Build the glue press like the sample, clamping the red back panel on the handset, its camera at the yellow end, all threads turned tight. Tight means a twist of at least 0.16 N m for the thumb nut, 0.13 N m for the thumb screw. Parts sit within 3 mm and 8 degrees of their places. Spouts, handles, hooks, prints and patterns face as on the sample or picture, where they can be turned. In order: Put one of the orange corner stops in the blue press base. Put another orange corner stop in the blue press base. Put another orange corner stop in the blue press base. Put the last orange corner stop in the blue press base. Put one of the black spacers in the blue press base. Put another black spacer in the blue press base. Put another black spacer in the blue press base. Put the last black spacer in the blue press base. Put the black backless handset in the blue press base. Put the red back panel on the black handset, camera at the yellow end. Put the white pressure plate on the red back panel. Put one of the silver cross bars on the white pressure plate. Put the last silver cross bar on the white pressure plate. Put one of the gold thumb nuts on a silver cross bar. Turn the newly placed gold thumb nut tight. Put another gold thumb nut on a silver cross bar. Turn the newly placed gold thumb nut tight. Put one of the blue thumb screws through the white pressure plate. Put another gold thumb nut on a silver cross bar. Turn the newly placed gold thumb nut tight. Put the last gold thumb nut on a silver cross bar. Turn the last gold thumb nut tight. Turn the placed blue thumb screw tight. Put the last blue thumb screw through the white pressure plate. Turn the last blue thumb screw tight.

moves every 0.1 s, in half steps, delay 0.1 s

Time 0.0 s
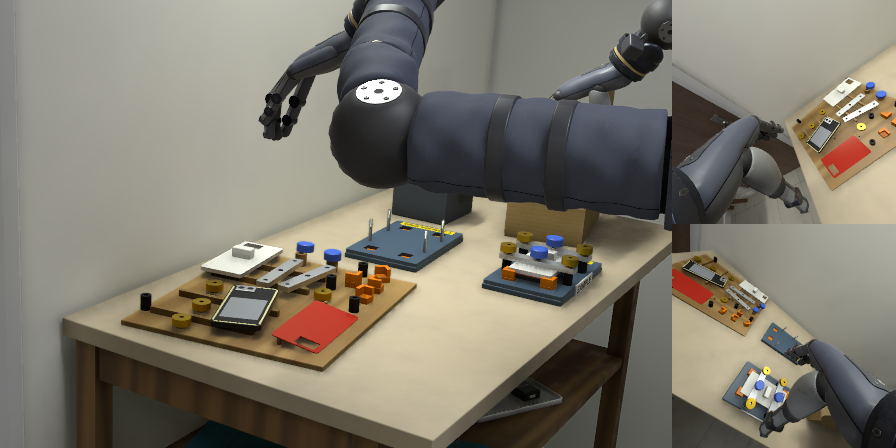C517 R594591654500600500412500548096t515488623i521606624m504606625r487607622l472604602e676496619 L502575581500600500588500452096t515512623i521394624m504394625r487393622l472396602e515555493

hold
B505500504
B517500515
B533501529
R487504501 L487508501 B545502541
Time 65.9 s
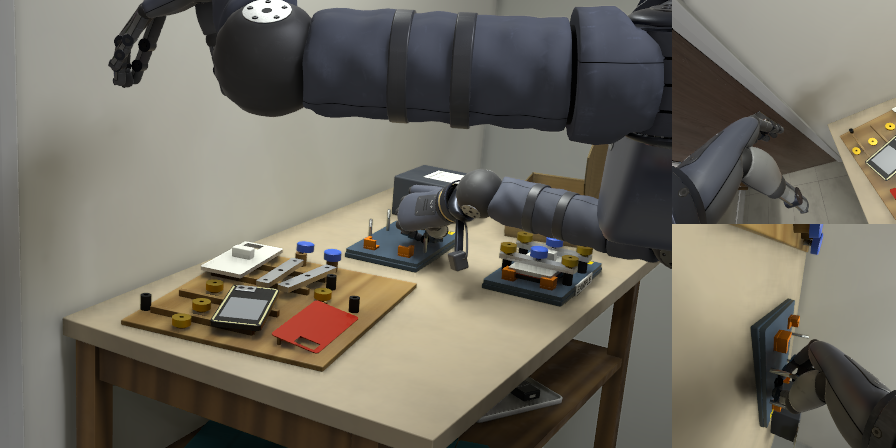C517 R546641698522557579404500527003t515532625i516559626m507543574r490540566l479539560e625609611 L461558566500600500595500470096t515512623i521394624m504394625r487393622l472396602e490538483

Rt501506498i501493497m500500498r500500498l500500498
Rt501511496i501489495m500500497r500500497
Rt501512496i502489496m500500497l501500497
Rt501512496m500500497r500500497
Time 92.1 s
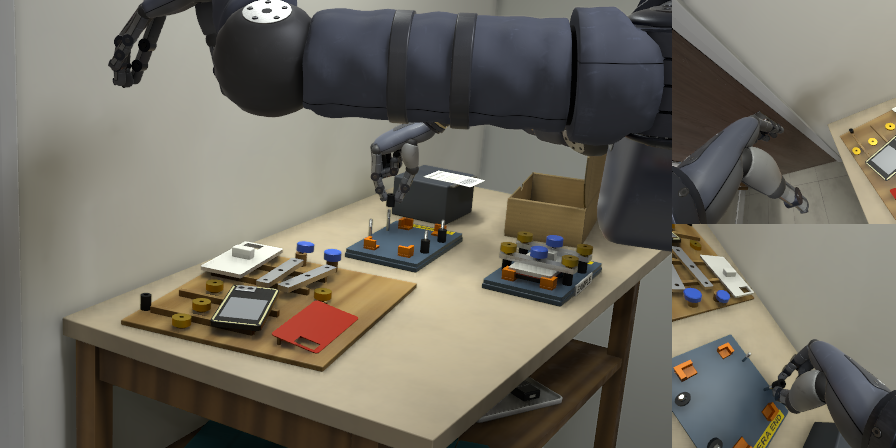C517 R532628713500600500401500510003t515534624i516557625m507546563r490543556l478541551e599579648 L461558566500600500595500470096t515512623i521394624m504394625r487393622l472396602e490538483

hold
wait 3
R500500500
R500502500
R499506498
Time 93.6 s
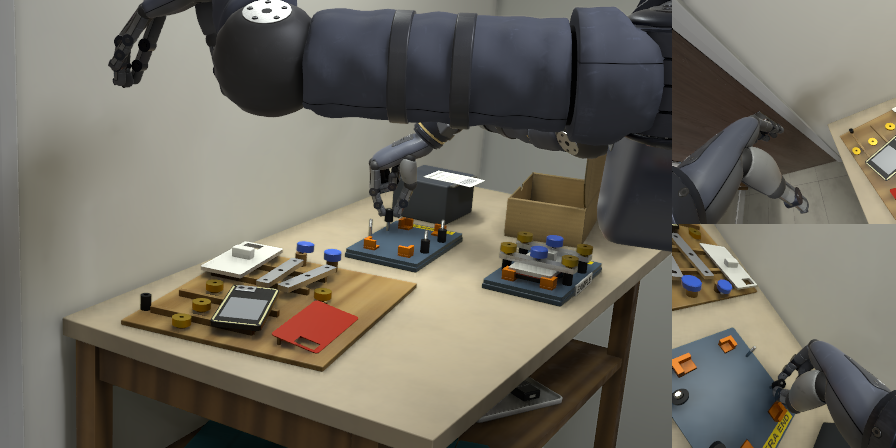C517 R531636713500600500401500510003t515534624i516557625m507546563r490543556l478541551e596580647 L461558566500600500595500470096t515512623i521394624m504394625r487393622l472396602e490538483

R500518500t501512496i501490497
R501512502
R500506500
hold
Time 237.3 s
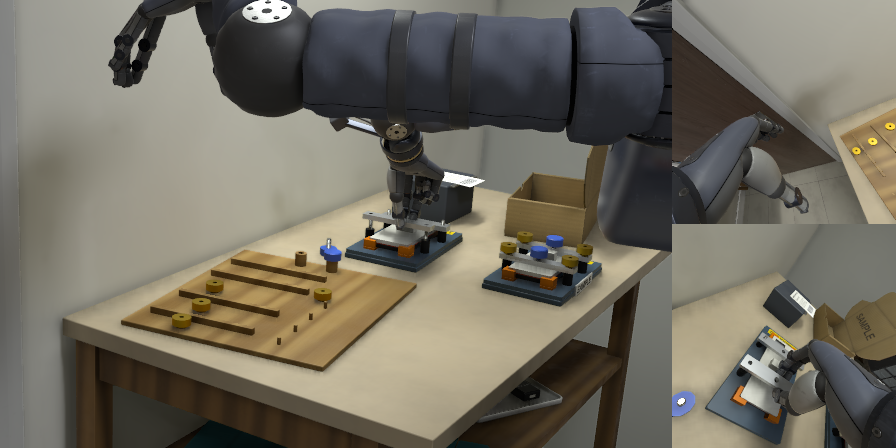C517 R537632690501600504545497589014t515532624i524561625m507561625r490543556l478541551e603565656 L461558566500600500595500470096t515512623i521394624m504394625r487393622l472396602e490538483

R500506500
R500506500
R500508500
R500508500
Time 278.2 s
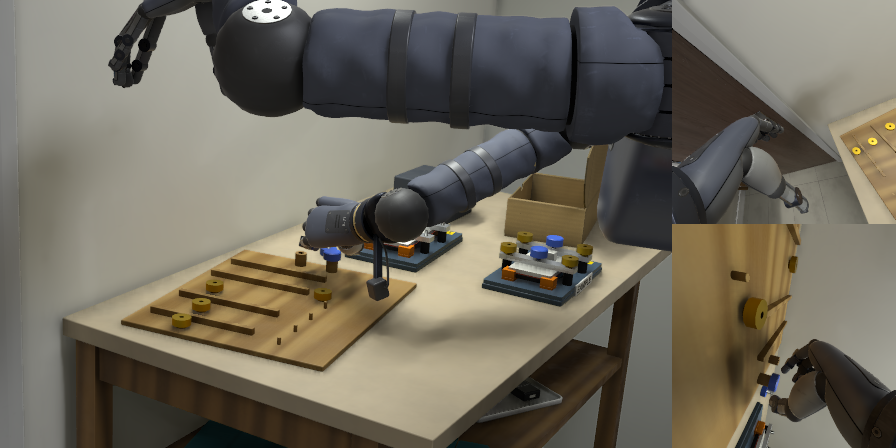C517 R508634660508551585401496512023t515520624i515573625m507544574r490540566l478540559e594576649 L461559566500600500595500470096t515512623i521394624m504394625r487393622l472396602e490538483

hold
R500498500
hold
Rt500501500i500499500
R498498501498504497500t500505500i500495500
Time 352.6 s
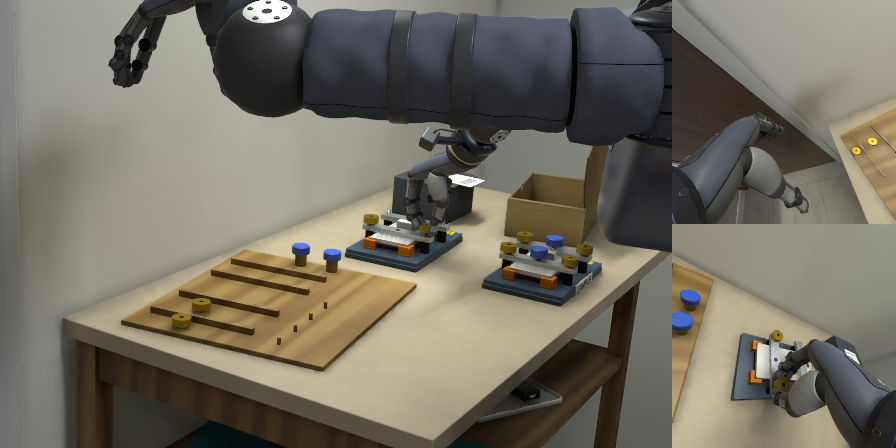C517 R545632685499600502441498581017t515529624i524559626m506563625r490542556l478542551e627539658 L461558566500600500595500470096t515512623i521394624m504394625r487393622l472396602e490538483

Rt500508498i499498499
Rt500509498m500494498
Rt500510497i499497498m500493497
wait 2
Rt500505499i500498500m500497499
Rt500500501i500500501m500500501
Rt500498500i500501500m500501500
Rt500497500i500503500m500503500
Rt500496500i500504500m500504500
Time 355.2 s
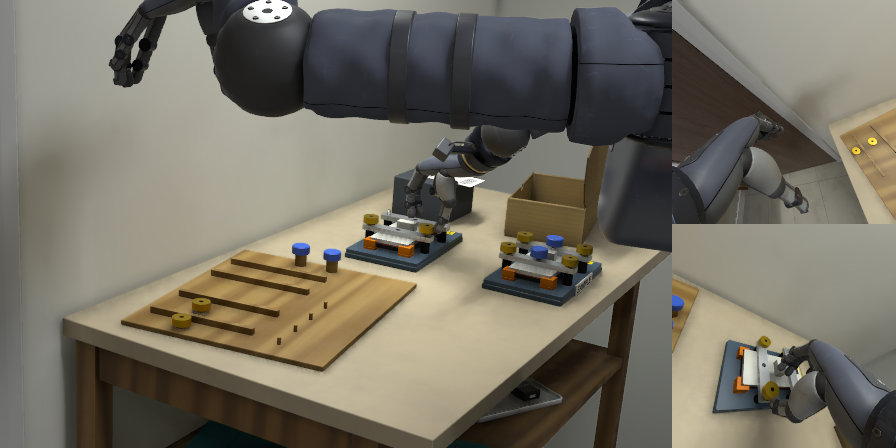C517 R545630689488598517442479579041t512517624i524573625m506573626r490540566l478539559e628538658 L461558567500600500595500470096t515512623i521394624m504394625r487393622l472396602e490538483

R462500504t505505500
R462500522t504508500
R469500540t501509500
R493500548t499508500
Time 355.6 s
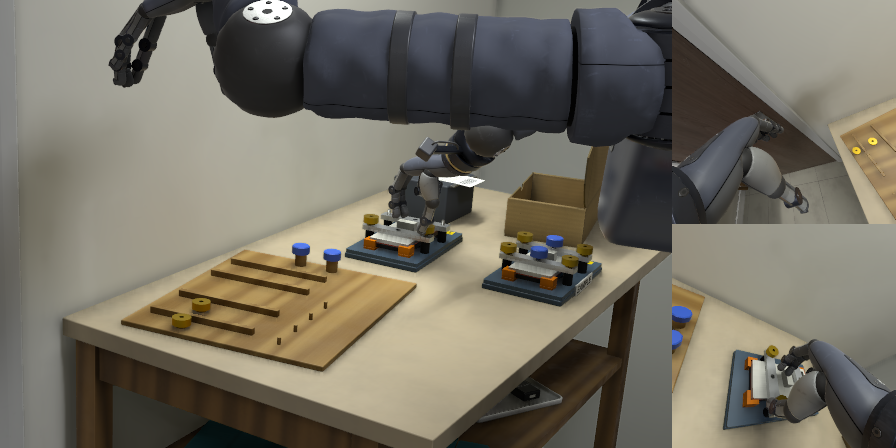C517 R537630690488598517442479579039t518520625i524573625m506573626r490540566l478539559e624543659 L460559566500600500595500470096t515512623i521394624m504394625r487393622l472396602e491538483

R528500544t498501500
R549498520t498498500
R545498480t498496500
R526498456
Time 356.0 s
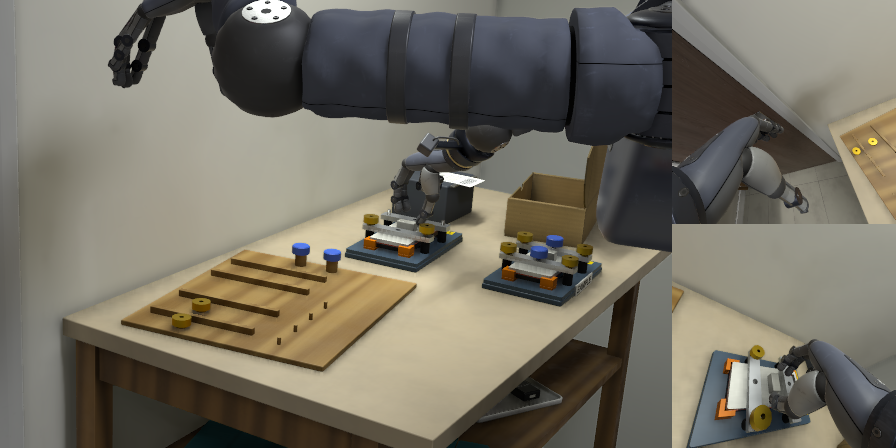C517 R543631697488598517442479579036t516522625i524573625m506573626r490540566l478539559e627539658 L461558567500600500595500470096t515512623i521394624m504394625r487393622l472396602e490538483

R510500457
R493502464
R477500472
R466500484t505500500
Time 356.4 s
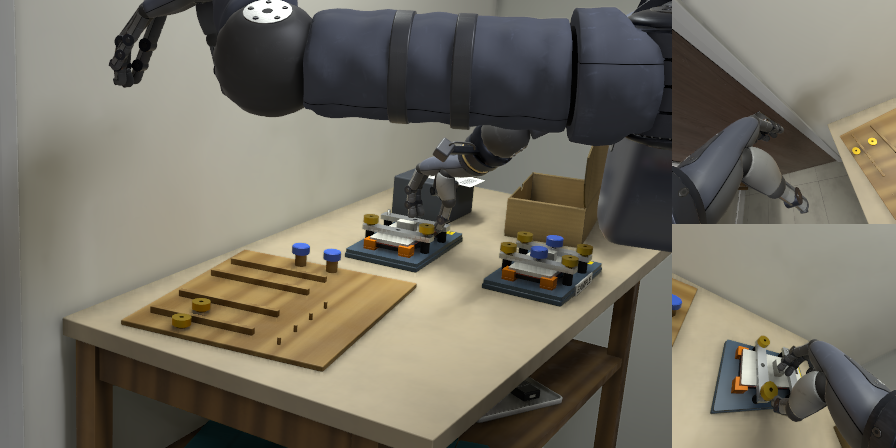C517 R545631689488598517442479579040t511519624i524573625m506573626r490540566l478539559e628538658 L461558567500600500595500470096t515512623i521394624m504394625r487393622l472396602e490538483

R460500505t506503500
R462498525t506506500
R467498541
R493500548t499507499
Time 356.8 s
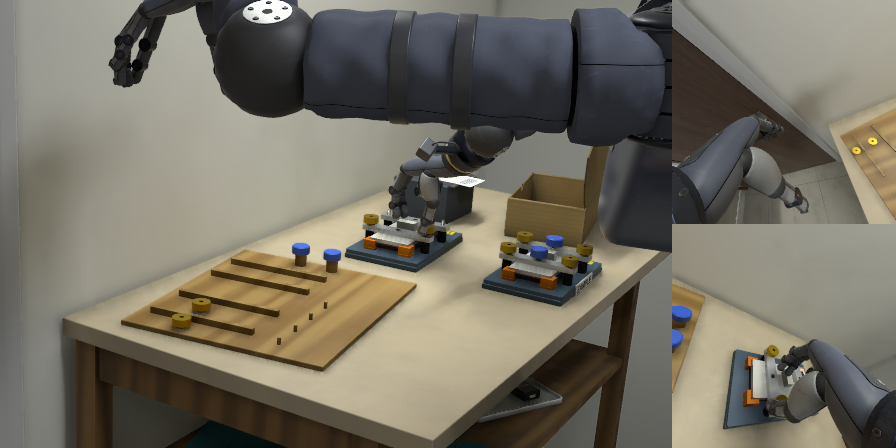C517 R537630690488598517442479579040t519518625i524573625m506573626r490540566l478539559e624543659 L460559566500600500595500470096t515512623i521394624m504394625r487393622l472396602e491538483

R528500544t498502499
R549498520t497500500
R543498482
R525500458
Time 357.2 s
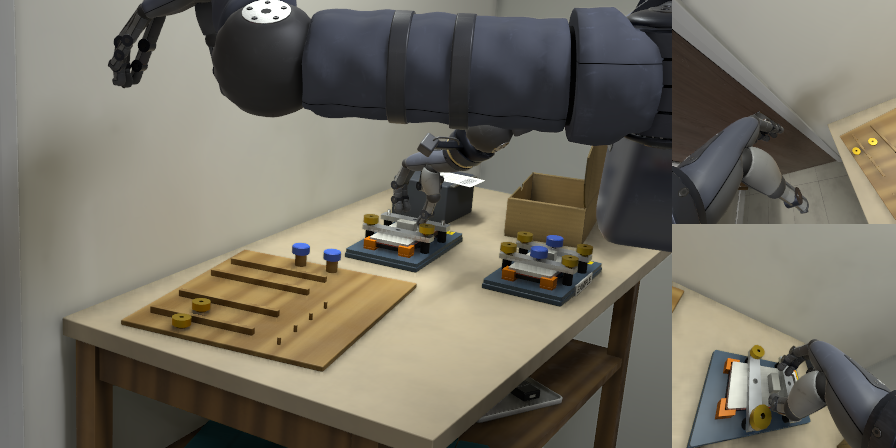C517 R543631697488598517442479579037t516521624i524573625m506573626r490540566l478539559e627539658 L461558567500600500595500470096t515512623i521394624m504394625r487393622l472396602e490538483

R509500458
R493502464t501497500
R479500471
R466498484t505499500
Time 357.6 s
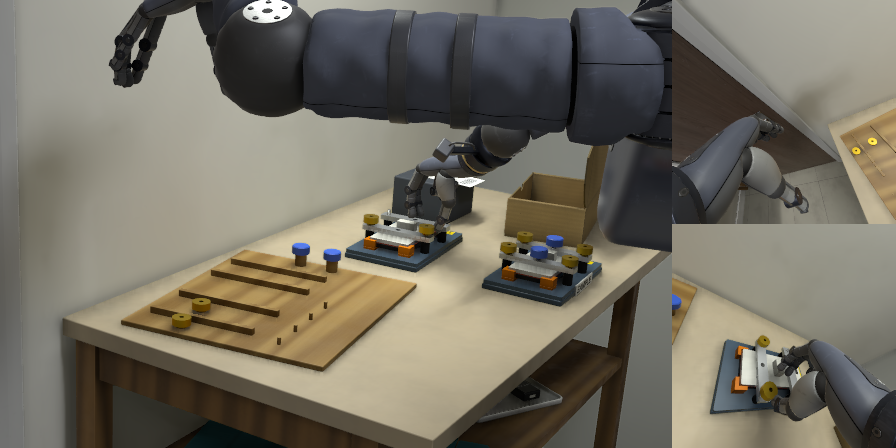C517 R545631689488598517442479579039t511519624i524573625m506573626r490540566l478539559e628538658 L461558567500600500595500470096t515512623i521394624m504394625r487393622l472396602e490538483

R459498503t506502500
R460500524t506505500
R467500541t503508500
R491498549t500508500
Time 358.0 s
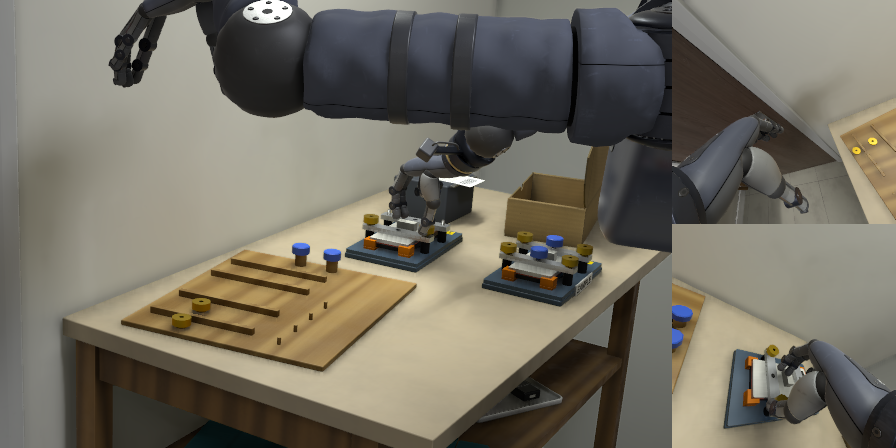C517 R537631690488598517442480578042t519517625i524573625m506573626r490540566l478539559e624543659 L460558566500600500595500470096t515512623i521394624m504394625r487393622l472396602e491538483

R530500545t498503500
R549498520t497500500
R543498479t497498500
R526500456
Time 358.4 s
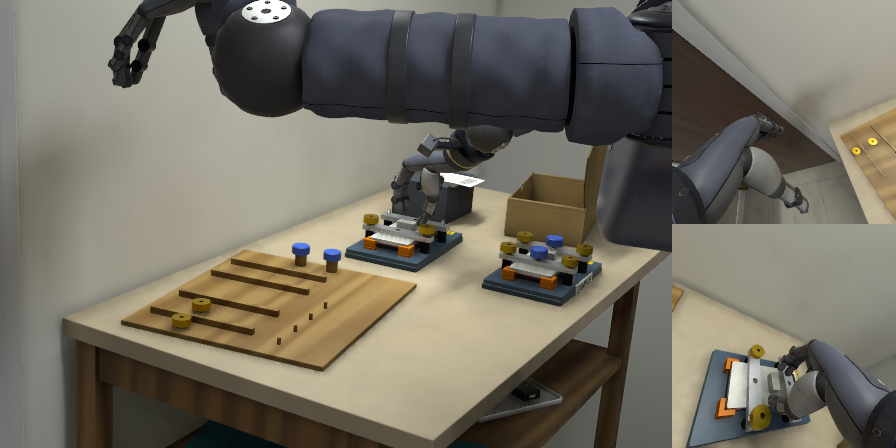C517 R543631697488598517442479579037t516522625i524573625m506573626r490540566l478539559e627539658 L461558567500600500595500470096t515512623i521394624m504394625r487393622l472396602e490538483

R509500458
R491502465
R477500472t504498500
R467500486t505500500
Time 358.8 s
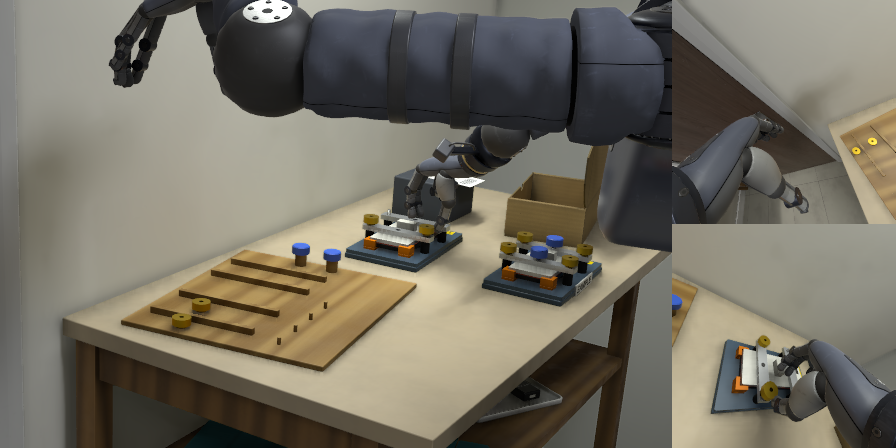C517 R545631689488598517442479579040t511518624i524573625m506573626r490540566l478539559e628539658 L461558567500600500595500470096t515512623i521394624m504394625r487393622l472396602e490538483

R460500505t506503500
R460498524t505506500
R467498541t502508499
R493500548t500507499
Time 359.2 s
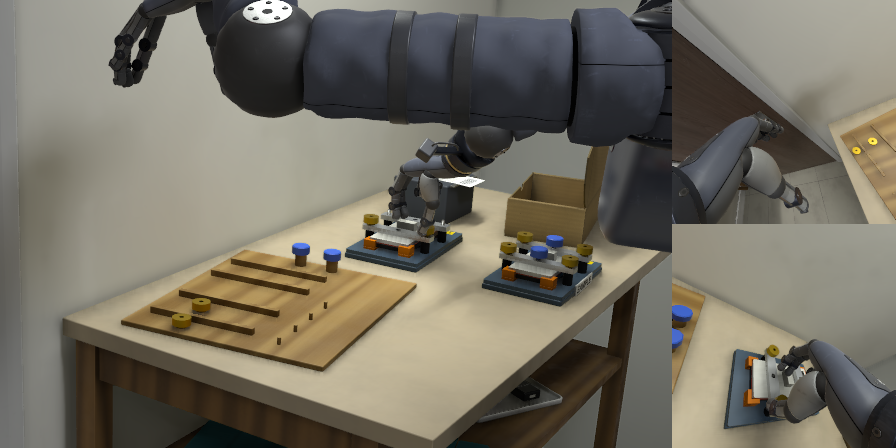C517 R537631690488598517442479579040t518518625i524573625m506573626r490540566l478539559e624543659 L460559566500600500595500470096t515512623i521394624m504394625r487393622l472396602e491538483

R528500544t498502500
R549498520t498499500
R545498480t498498500
R525498458
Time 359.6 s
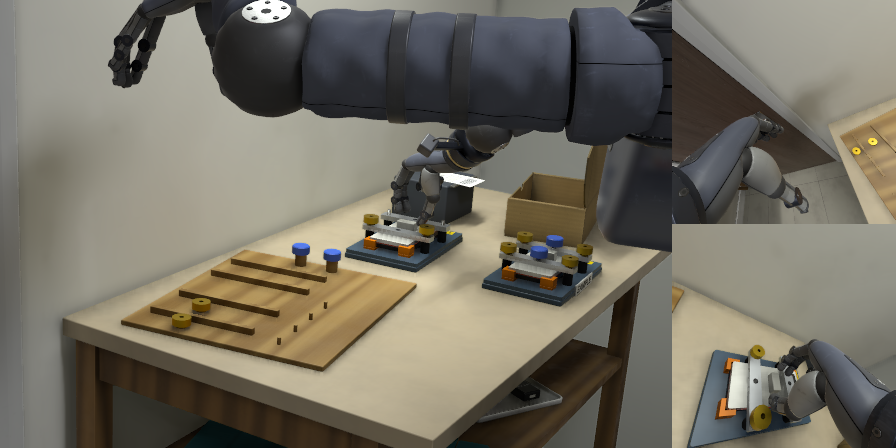C517 R543631697488598517442479579037t516521624i524573625m506573626r490540566l478539559e627539658 L461558567500600500595500470096t515512623i521394624m504394625r487393622l472396602e490538483

R509500458t499499500
R493502464
R479500471t504498501
R472500483
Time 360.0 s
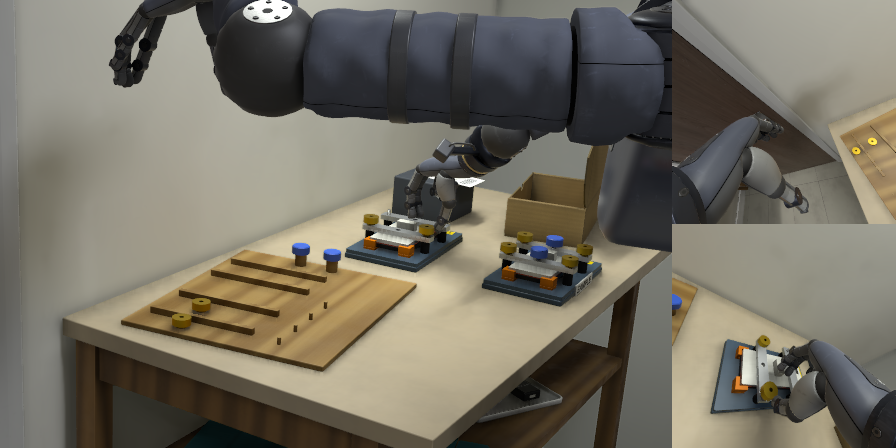C517 R545631689488598517442479579039t511519624i524573625m506573626r490540566l478539559e628539658 L461558567500600500595500470096t515512623i521394624m504394625r487393622l472396602e490538483

R473500496t506502501
R478500503496500498500t505504500
R482502498488500493500t503506500
R497504492482500488500t501506499
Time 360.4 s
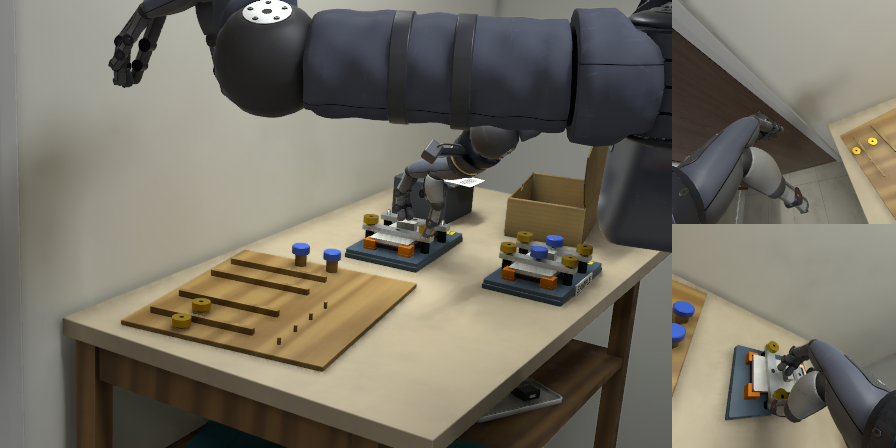C517 R540631687489598514441482579041t517517625i524573625m506573626r490540566l478539559e625541659 L461558566500600500595500470096t515512623i521394624m504394625r487393622l472396602e490538483

R520506494481500486500t499503500
R529504500485500488500t498500500
R524502501490500492500t498499500
R514502500492500495500
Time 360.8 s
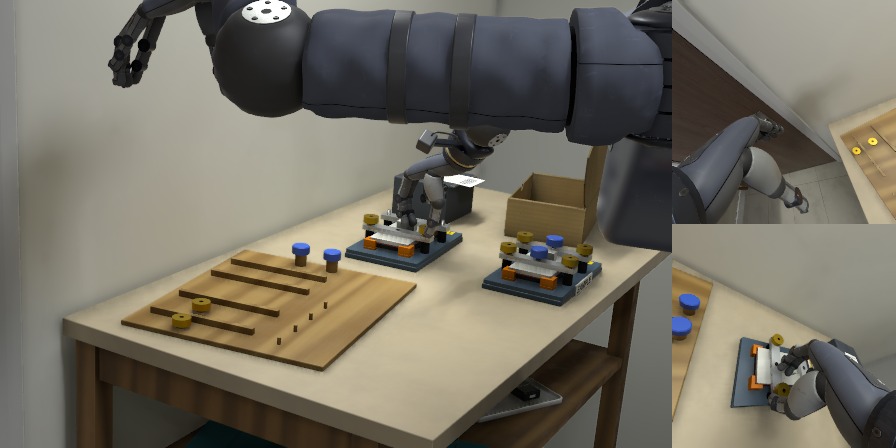C517 R544632686498600502440497580037t516521625i524573625m506573626r490540566l478539559e627539658 L461558566500600500595500470096t515512623i521394624m504394625r487393622l472396602e490538483

hold
hold
hold
hold
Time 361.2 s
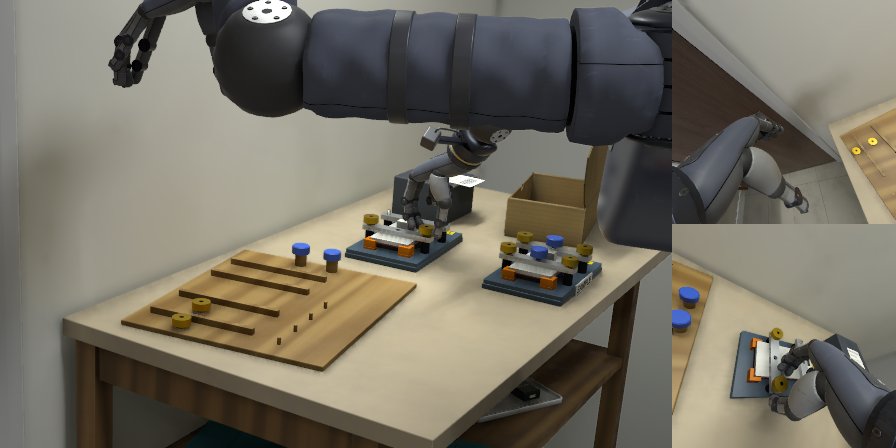C517 R545633686500600500440500580038t516520625i524573625m506573626r490540566l478539559e627539658 L461558566500600500595500470096t515512623i521394624m504394625r487393622l472396602e490538483

hold
R504496502510500505500
R508494505520500513500
R509492503523500516500
R505492504520500516500
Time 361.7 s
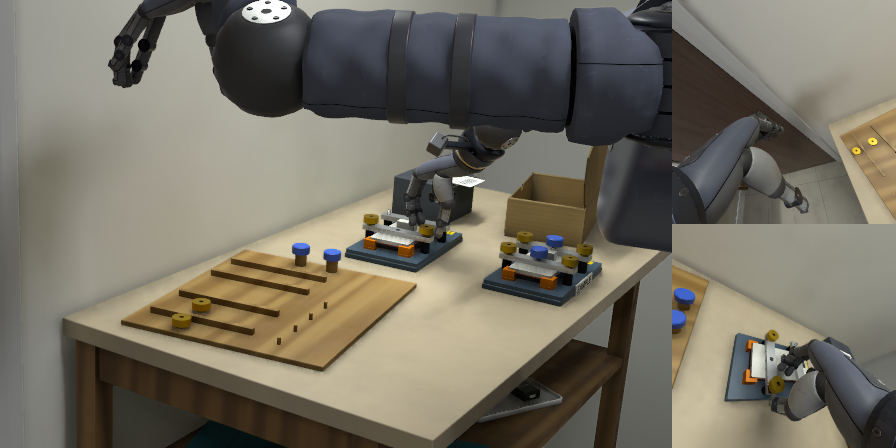C517 R546631687492599511441486579038t516520625i524573625m506573626r490540566l478539559e628537658 L461559566500600500595500470096t515512623i521394624m504394625r487393622l472396602e490538483

R495496508512500511500
R486500507
R478500500
R474498493
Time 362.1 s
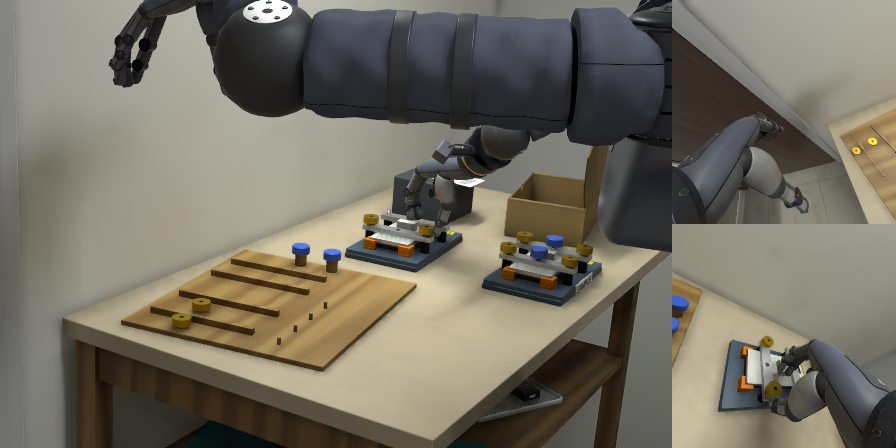C517 R544631688488598517442479579042t513517625i524573625m506573626r490540566l478539559e628538658 L461558566500600500595500470096t515512623i521394624m504394625r487393622l472396602e490538483

R467500500t502504500
R463500517t503506499
R467500534t502508499
R479500545t499509499
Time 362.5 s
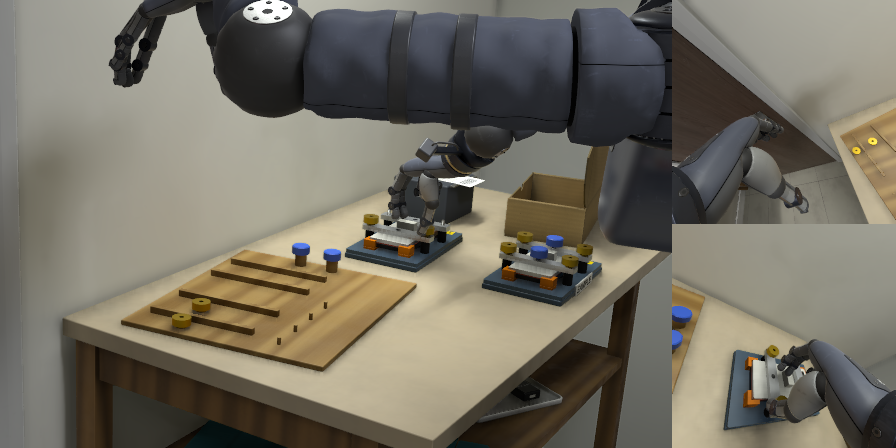C517 R537631690487598516442479579040t518518624i524573625m506573626r490540566l478539559e624543659 L460559566500600500595500470096t515512623i521394624m504394625r487393622l472396602e490538483

R512500547
R543498536t499500500
R549498502t499498500
R536498464
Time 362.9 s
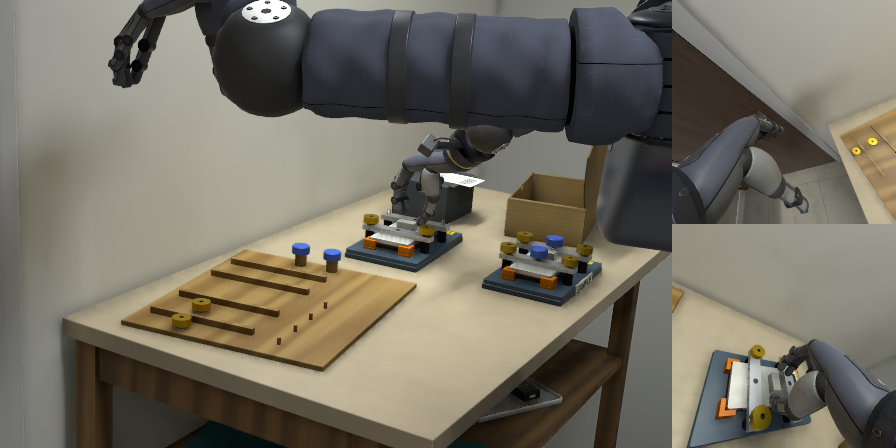C517 R543631697487598516442479579036t516522624i524573625m506573626r490540566l478539559e627540658 L461558567500600500595500470096t515512623i521394624m504394625r487393622l472396602e490538483

R516500456
R501500461
R484502468t502498501
R472500475t505498501
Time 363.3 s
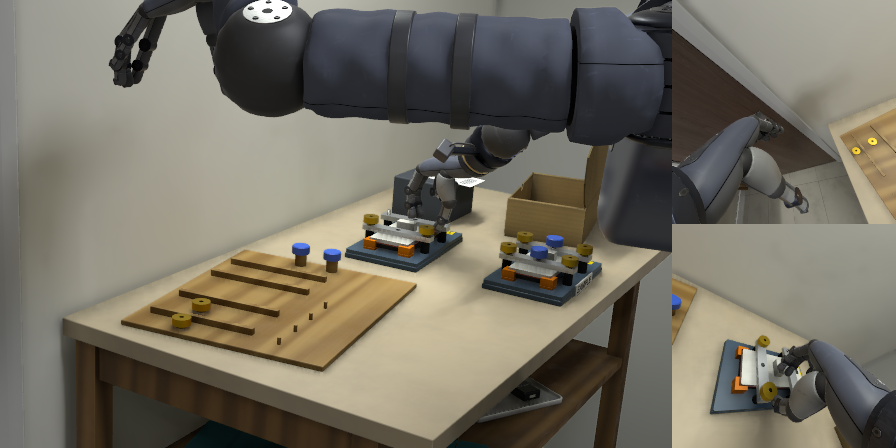C517 R545631689488598517442479579039t511519624i524573625m506573626r490540566l478539559e628538658 L461558567500600500595500470096t515512623i521394624m504394625r487393622l472396602e490538483

R462500494500500500500
R458500513t506504500
R463500534t504507500
R475500545t501508499
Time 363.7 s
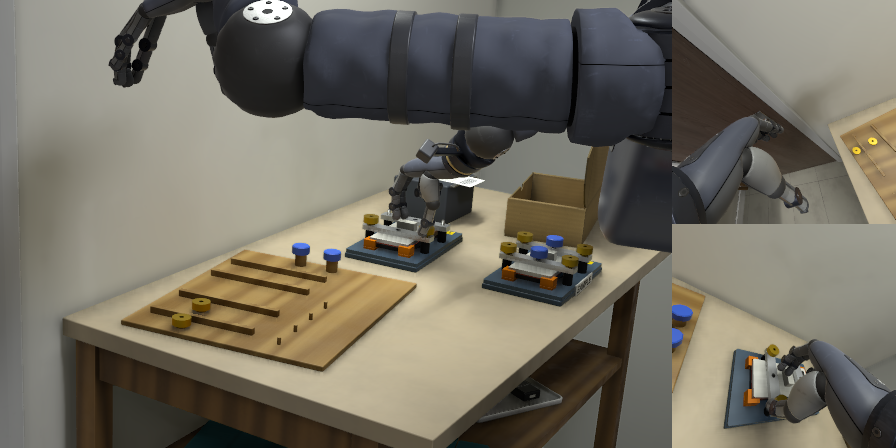C517 R537631690488598517442479578041t518517625i524573625m506573626r490540566l478539559e624543659 L460559566500600500595500470096t515512623i521394624m504394625r487393622l472396602e491538483

R511500546t499505499
R543498536t498501500
R550496503t497499500
R535498465
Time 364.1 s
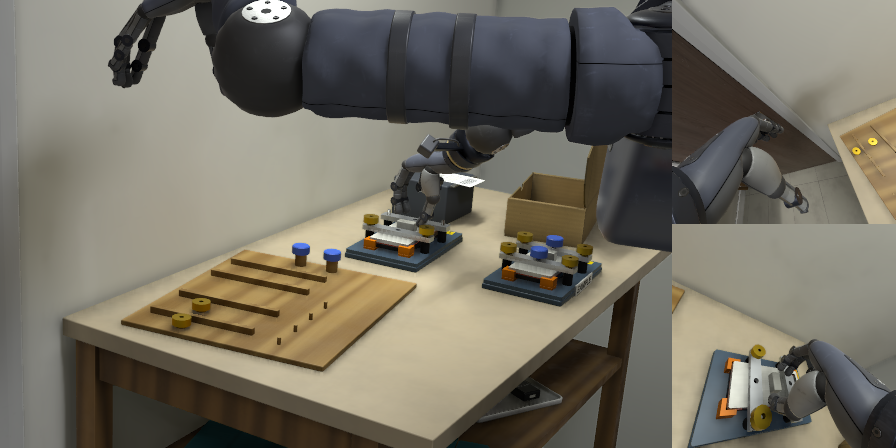C517 R543631697488598517442479578037t516521624i524573625m506573626r490540566l478539559e627540658 L461558567500600500595500470096t515512623i521394624m504394625r487393622l472396602e490538483

R516500456
R501502461
R486502468t502497501
R472500475t505498501
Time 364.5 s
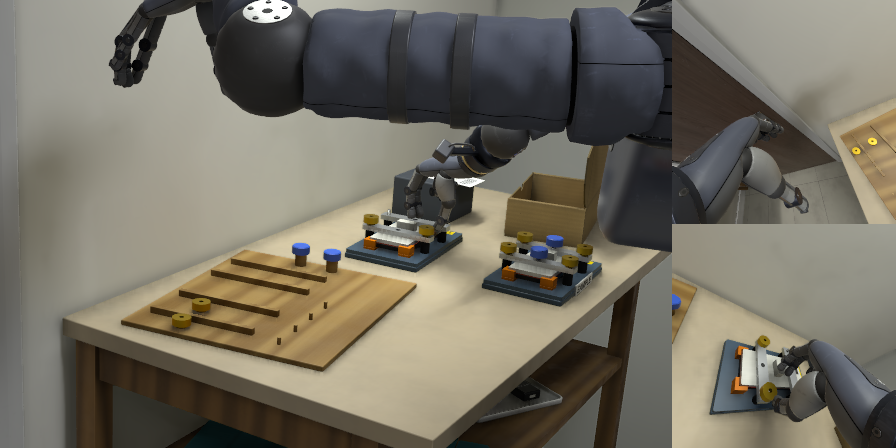C517 R545631689488598517442479578039t510519624i524573625m506573626r490540566l478539559e628538658 L461558567500600500595500470096t515512623i521394624m504394625r487393622l472396602e490538483

R462500494t506500500
R458500513t507504500
R463500534t505507500
R476500544t501509499
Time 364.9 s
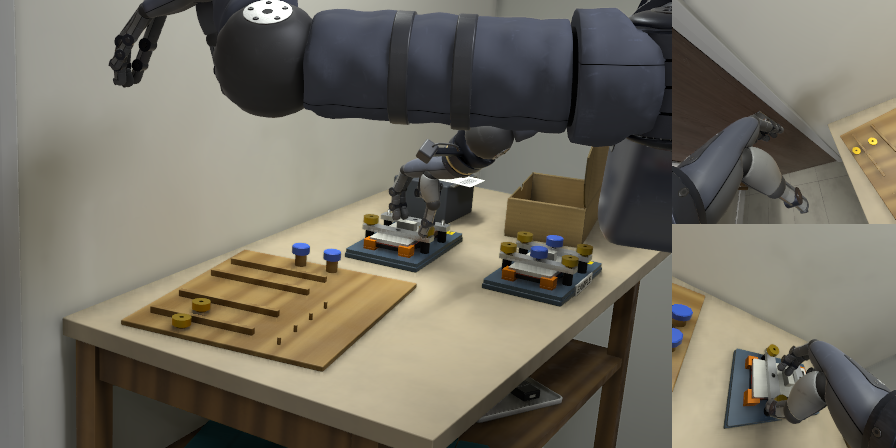C517 R537631691488598517442479578041t518517625i524573625m506573626r490540566l478539559e624543659 L460559566500600500595500470096t515512623i521394624m504394625r487393622l472396602e491538483

R511500546t499506499
R541496538t497501500
R549496502t497499500
R536498464
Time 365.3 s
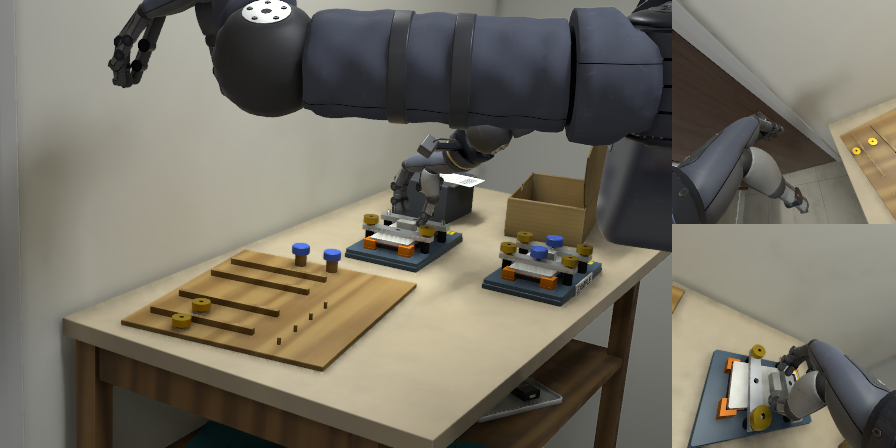C517 R543631697488598517442479578037t516521624i524573625m506573626r490540566l478539559e627540658 L461558567500600500595500470096t515512623i521394624m504394625r487393622l472396602e490538483

R516500456t499499500
R501502461
R486502471t503498501
R477502477497500499500t505498501
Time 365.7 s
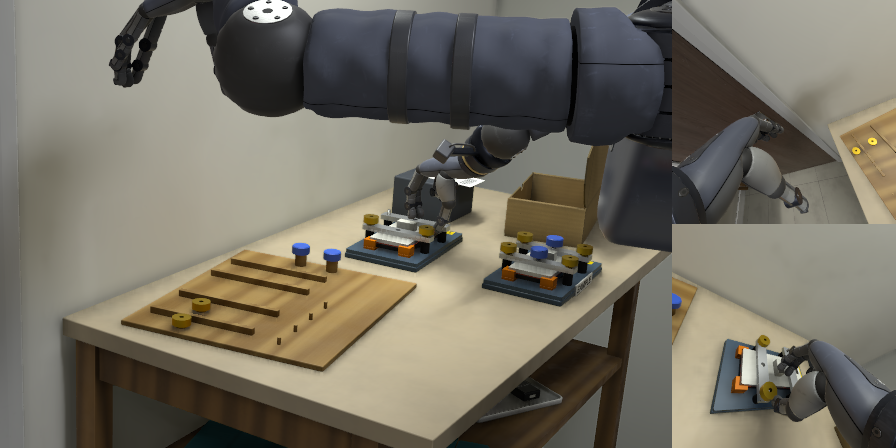C517 R545631689488598517442479578038t510520624i524573625m506573626r490540566l478539559e628538658 L461558567500600500595500470096t515512623i521394624m504394625r487393622l472396602e490538483

R481502479492500495500
R492502484485500488500t506503500
R506506494477502484500
R514508503477498484500t500502499
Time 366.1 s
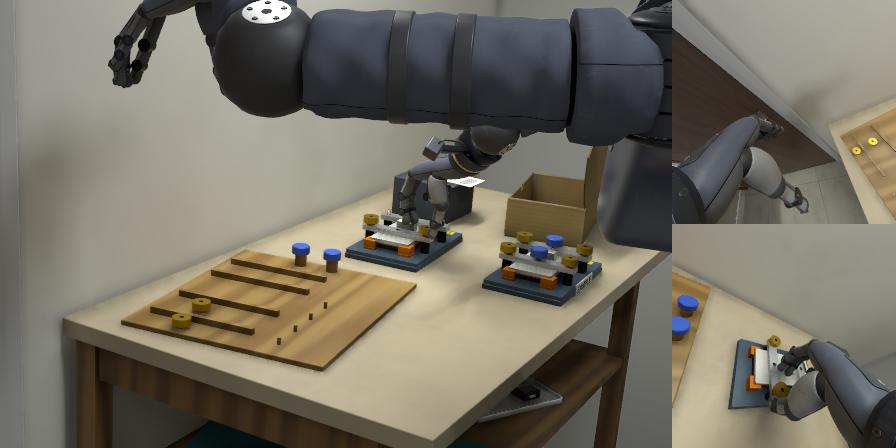C517 R544632686496600507441492580039t517520625i524573625m506573626r490540566l478539559e627539658 L460559566500600500595500470096t515512623i521394624m504394625r487393622l472396602e490538483

R510504505486488490500t498501500
R504500502495478496500t498500500
R502500499499476498500
R502500499500480500500
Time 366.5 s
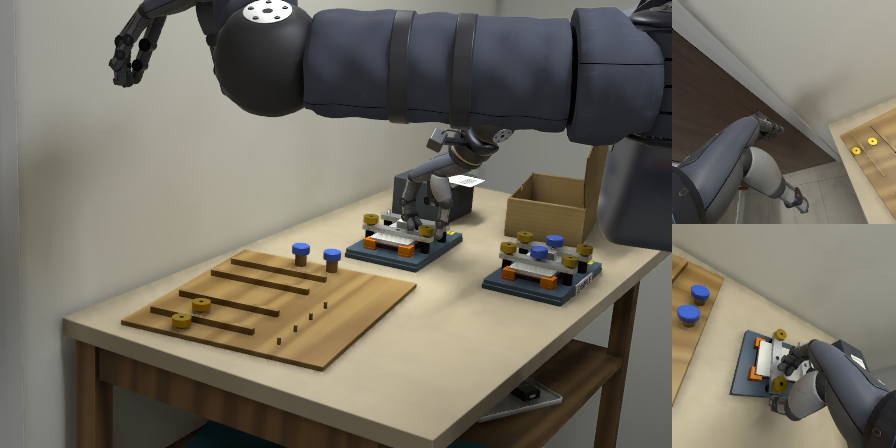C517 R545633686500600500431500572038t515520625i524573625m506573626r490540566l478539559e627538658 L461558566500600500595500470096t515512623i521394624m504394625r487393622l472396602e490538483

R500500500500486500500
R500500500500490500500
hold
R500498500
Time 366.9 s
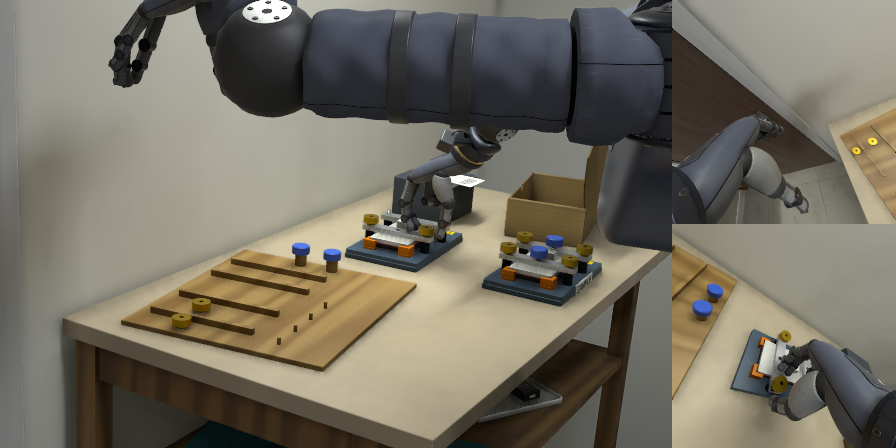C517 R546633686500600500425500566038t515520625i524573625m506573626r490540566l478539559e628537658 L461558566500600500595500470096t515512623i521394624m504394625r487393622l472396602e490538483

hold
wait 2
Rt500506500i500495500m500494500
hold
Rt500506500i500495500m500494500
